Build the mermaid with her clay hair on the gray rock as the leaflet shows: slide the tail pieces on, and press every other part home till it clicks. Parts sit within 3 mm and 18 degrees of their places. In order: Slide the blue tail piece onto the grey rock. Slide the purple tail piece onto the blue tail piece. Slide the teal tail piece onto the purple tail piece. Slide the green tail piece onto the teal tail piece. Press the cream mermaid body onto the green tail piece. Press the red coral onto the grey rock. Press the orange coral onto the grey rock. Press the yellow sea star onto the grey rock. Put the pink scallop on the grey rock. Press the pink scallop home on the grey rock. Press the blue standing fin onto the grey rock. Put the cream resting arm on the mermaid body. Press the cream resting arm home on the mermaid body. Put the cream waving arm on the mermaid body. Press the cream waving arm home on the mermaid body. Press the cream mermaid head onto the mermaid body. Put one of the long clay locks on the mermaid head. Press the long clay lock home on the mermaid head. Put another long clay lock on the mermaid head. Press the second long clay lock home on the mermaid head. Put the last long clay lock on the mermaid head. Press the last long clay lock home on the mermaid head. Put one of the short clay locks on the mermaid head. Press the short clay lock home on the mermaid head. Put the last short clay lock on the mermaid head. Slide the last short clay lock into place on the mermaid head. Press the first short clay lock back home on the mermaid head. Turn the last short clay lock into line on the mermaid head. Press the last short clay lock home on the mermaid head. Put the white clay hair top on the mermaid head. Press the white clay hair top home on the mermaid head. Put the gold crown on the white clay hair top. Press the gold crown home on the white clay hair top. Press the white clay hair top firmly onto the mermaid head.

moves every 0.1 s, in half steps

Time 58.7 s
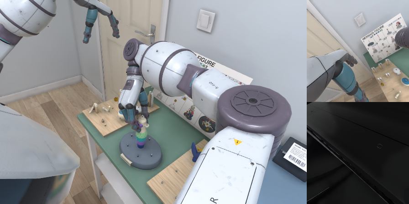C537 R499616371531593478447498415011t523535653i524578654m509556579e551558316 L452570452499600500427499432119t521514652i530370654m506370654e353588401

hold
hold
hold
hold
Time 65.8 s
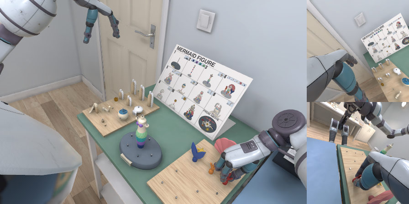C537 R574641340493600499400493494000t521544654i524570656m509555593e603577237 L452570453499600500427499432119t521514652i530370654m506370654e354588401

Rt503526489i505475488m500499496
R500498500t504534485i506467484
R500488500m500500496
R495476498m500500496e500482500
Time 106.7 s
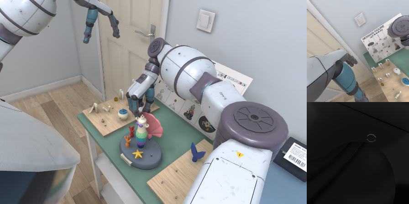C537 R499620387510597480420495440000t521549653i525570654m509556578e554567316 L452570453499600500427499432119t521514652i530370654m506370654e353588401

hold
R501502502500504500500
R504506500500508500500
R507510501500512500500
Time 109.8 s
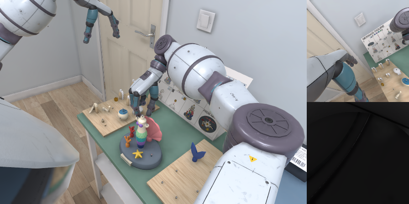C537 R501615387506598481413496451007t521539653i524578655m509555585e558565312 L452570453499600500427499432119t521514652i530370654m506370654e353587400

R527452477517548504500m500501505
R538466471521558504500m500501504e604480397
R541478469521558504500m500500503e597478391
R539490474519548503500m500499503
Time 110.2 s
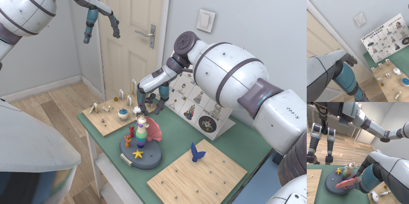C537 R509609382501600494401500488007t521539653i524578655m509555591e576559294 L452570452499600500426499432119t521514652i530370654m506370654e353587400

R531498480514536503500m500500502
R522506486509524501500m500500502
R517506493504514500500m500500501
R510504498503508501500
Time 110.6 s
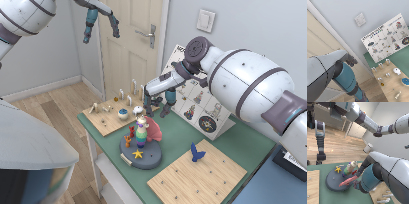C537 R513609380500600499400500504007t521539653i524578655m509555593e584559282 L452570453499600500427499432119t521514652i530370654m506370654e352587400

R504502498
hold
hold
hold
R501502502
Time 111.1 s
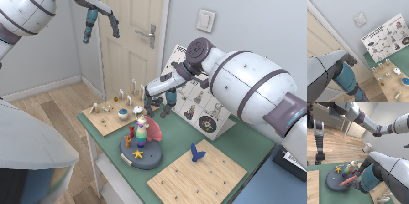C537 R513610379500600500400500504007t521539653i524578655m509555593e585559281 L452570453499600500427499432119t521514652i530370654m506370654e353587400

R503504501
R502508499
R500510500
R500510500
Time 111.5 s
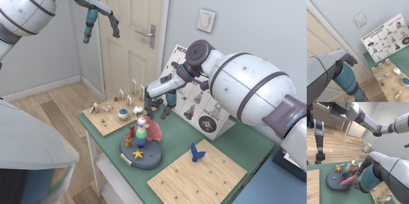C537 R513611379500600500400500504007t521539653i524577654m509555593e585560281 L452570453499600500427499432119t521514652i530370654m506370654e353587400

R500508500e500498500
R500510500e500498500
R500514500i500500501
R503518501i500501501
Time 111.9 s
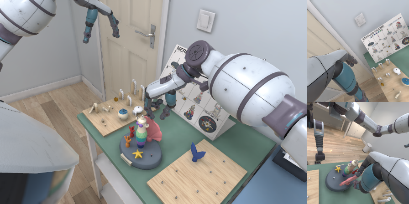C537 R513611379499600500400499504005t521539653i524575654m509555593e585560281 L452570452499600500427499432119t521514652i530370654m506370654e353588401

R503522501
R503526501i499503501
R503530501i499504501
R504534500i499505502
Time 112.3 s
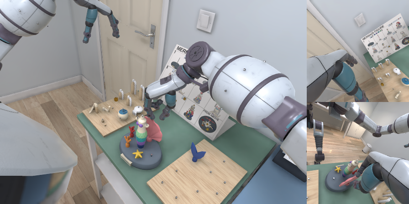C537 R513612379498600500400498504005t521539653i524573654m509555593e585561281 L452569452499600500427500432119t521514652i530370654m506370654e353588401

R503502503499500498500i499506502
Ri499508502
R501504502
Ri500502500
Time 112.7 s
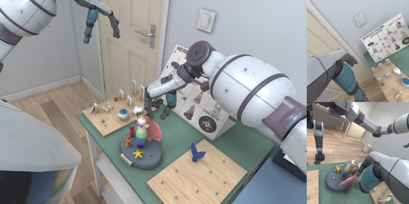C537 R513611380498600500400498505007t521539653i523579655m509555593e585561281 L452570453499600500427499432119t521514652i530370654m506370654e353588401

hold
hold
R502498499500500496500t500497500i499503500
R502492499
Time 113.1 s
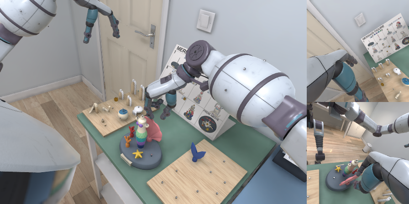C537 R513611379500600500400500505009t521538653i523580655m509555593e585561281 L452570453499600500427499432119t521514652i530370654m506370654e353588401

R504488498i499503500
R511486495i500499500e503490492
R530480489i500499500e509488481
R551476482501498502500e516494471
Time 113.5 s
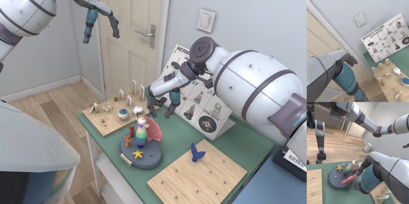C537 R517608378501600500400501504011t521536653i523580655m509555593e586559279 L452570453499600500427499432119t521514652i530370654m506370654e353588401

R573484473508488503500e527510456
R588504462513476505500e535528444
R595526457521464508500e537550440
R592542456527454512500e536566441
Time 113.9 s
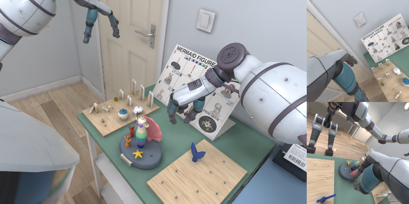C537 R535609371494599512401496485011t521536653i523580655m509555593e592564268 L452570452499600500427500432119t521514652i530370654m506370654e353587400

R588558456529448516500e530580448
R581568461528446519500e520582461
R566578467523452518500e511578471
R552582473518460516500e504568485
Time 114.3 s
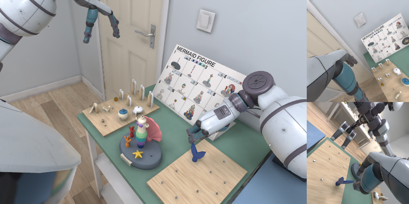C537 R550623363474593526414490450011t521536653i523580655m509555593e597581258 L452570452499600500427499432119t521514652i530370654m506370654e353588401

R531576480508474509500e501552491
R513562490504486505500e498536496
R501540497
R499524498
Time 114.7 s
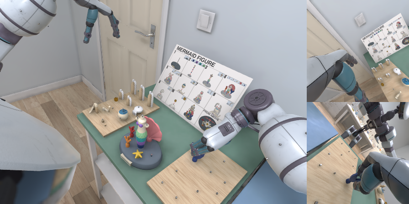C537 R552634361468591527419489442011t521536653i523580655m509555593e597589256 L452570453499600500427499432119t521514652i530370654m506370654e353587401

R499512498
hold
hold
hold
hold
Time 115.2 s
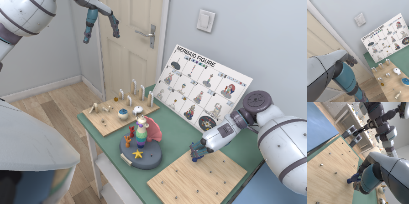C537 R552635361469591526419489442011t521536653i523580655m509555593e597590256 L452570453499600500427499432119t521514652i530370654m506370654e353587401

R496506502498492501500
R497514503496486502500
R497518503
R499516503498496501500
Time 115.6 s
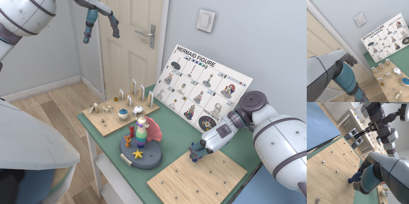C537 R552638361466591523423487437011t521536653i523580655m509555593e596591259 L452570453499600500427499432119t521514652i530370654m506370654e353587401

R500508500
hold
hold
R500500500
Rt500501500i500498500
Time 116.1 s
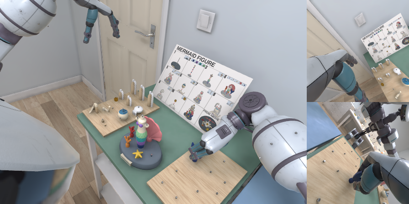C537 R552639361466591523423487437011t521536653i523580655m509555593e596592260 L452570453499600500427499432119t521514652i530370654m506370654e353587401

Rt500504500i501494500
hold
Ri501494500
Rt500503500i501494500
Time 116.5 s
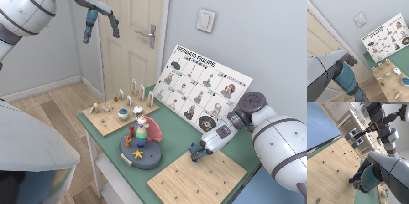C537 R552639361466591523423487437004t521540653i524574655m509555593e596592260 L452570453499600500427499432119t521514652i530370654m506370654e353587401

Rt500503500i500495500
Rt500503500i500494500
Rt500503500i501494500
Rt500504501
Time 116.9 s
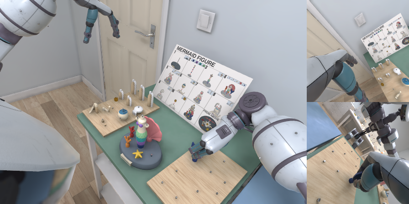C537 R552639361466591523423487437000t521543653i525568656m509555593e596592260 L452570453499600500427499432119t521514652i530370654m506370654e353587401

Rt500499500i501497499
Rt501512496i502486495m500500498
Rt503524490i505474488m500499496
R500500500t505536484i506469483
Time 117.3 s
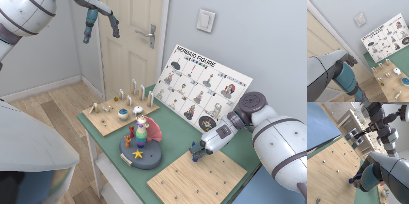C537 R552639361466591523423487437000t521543653i525564655m509554590e596592260 L452570453499600500427499432119t521514652i530370654m506370654e353587401

R500490500i506470484m500500496
R496478500t505535485i507467483m500500496e502484499
R478472499m500500496e503480497
R455472496t506533486m500500496
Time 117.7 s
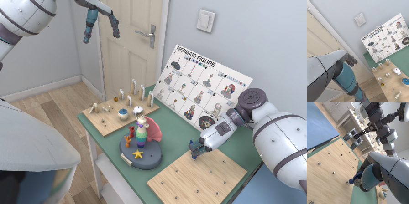C537 R549635361466591523423487437000t520546652i525565655m509554585e596589260 L452570452499600500427499432119t521514652i530370654m506370654e353587401

R432472490500498500500
R419472489i507465483m500500496e500492500
R409476487500498500500e498488510
R405480491m500500496e495496513
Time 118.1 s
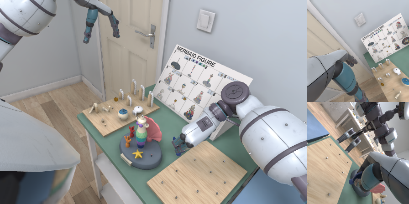C537 R531629359467592522424488436000t520546652i525565655m509554581e596587261 L452570452499600500427499432119t521514652i530370654m506370654e353588401

R406490495501498502500e492502521
R413498500501498502500t507533486m500501498e490504526
R427504503501498502500e488508527
R443506505501498502500e490506522
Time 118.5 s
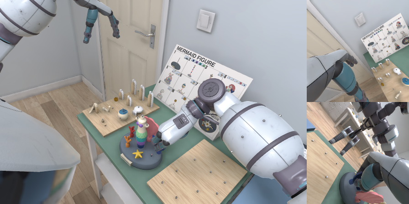C537 R515628359466592522425488435000t520546652i525565655m509555579e594588266 L452570453499600500427499432119t521514652i530370654m506370654e353588401

R465506504
R479504502
R492502501
hold
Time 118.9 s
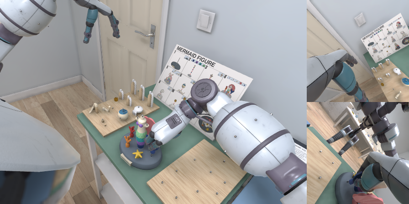C537 R511629359466591522425488435000t520546652i525565655m509555579e593588268 L452570453499600500427499432119t521514652i530370654m506370654e353588401

R500500500
hold
Rt508533486m500501500
hold
hold
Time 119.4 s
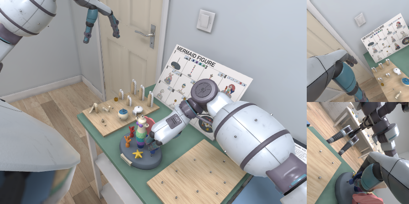C537 R511629359466591522425488435000t520545652i525565655m509556579e593588268 L452570453499600500427499432119t521514652i530370654m506370654e353588401

R500502500499504503500
R500504500493510505500
R500506500491514508500
R501506502489516509500
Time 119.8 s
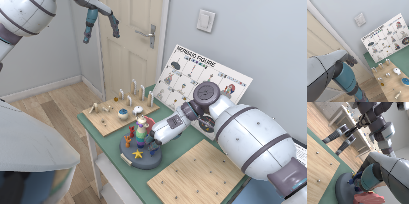C537 R510630359464591521421482441000t520545652i525565655m509556579e593590267 L452570453499600500427499432119t521514652i530370654m506370654e353588401

R500508500491514508500
R498510501t509533486i507466483
R498510501
R500510500e500498500
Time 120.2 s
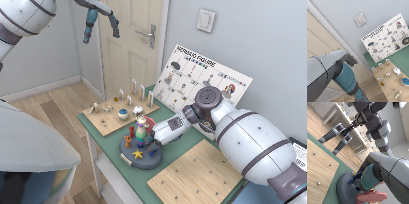C537 R510632359462590519419478446000t520545652i525565655m509556579e593593266 L452570453499600500427499432119t521514652i530370654m506370654e353588401

R500510500
R500510500
R500510500
R500510500
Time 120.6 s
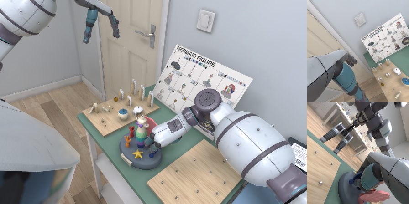C537 R510634359462590520419478446000t520545652i525565655m509556579e593593265 L452570453499600500427499432119t521514652i530370654m506370654e353588401

R500510500
R500514500
R500518500
R500522500
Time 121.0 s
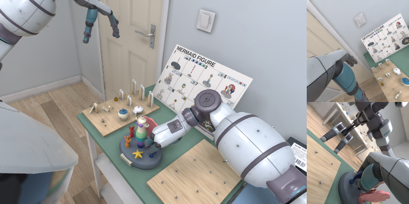C537 R510634359462590520419478446000t520546652i525565655m509556579e593594265 L452570452499600500427499432119t521514652i530370654m506370654e353587401

R500526500t506532486i507465482
R498528501
R501500502
hold
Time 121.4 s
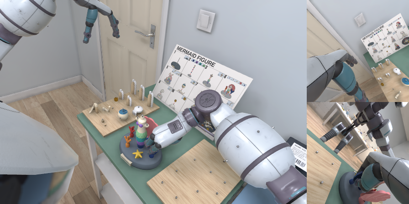C537 R510634359462590520419478446000t519546652i525565655m509556579e593595265 L452570452499600500427499432119t521514652i530370654m506370654e353588400

R499502503
hold
hold
hold
Lm500501500
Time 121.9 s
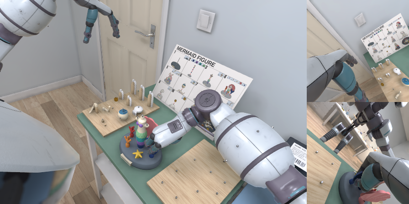C537 R510634359462590520419478446000t519546652i525565655m509556579e593595265 L452570452499600500427499432119t521514652i530370654m506370654e353588401

Li498500500m500515501
Li495500500m500552485
Li493500499m502570456
Li494500499m503555446
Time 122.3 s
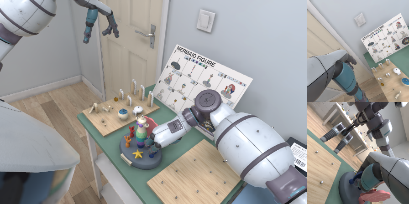C537 R510634359462590520419478446000t519546652i525565655m509556579e593595265 L452570452499600500427499432091t521514652i524371653m507433627e353588401

Lm502525458
Lm501506482
Lm500502492
Lm500500494
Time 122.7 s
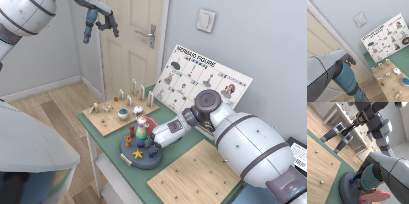C537 R510634359462590520419478446000t519546652i525565655m509556579e593595265 L452570452499600500427499432085t522514652i522371653m508446596e353588401

hold
Lm500500498
hold
hold
hold
Rt505532486
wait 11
R498500501t503520493i504478491 L501496497t500497501i500510502
Rt501503499i501496499 L499492492t500494501i500513502
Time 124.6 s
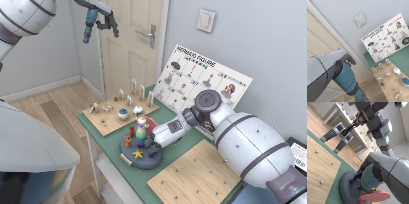C537 R510634359462590520419478446000t519546652i525565655m509556579e593595265 L452569452499600500427499432084t522513652i522373653m508446593e353588401

R498498501t500499500i500501500 L498494481499500498500t500491501i500515501
R498496501 L496500471497502497500t500490500i500512500
R498488501i500500499 L494512466494502496500t499490500i499511500
R501478502t500500499i500502500 L493524464493504494500t499490500i499511500e416434447
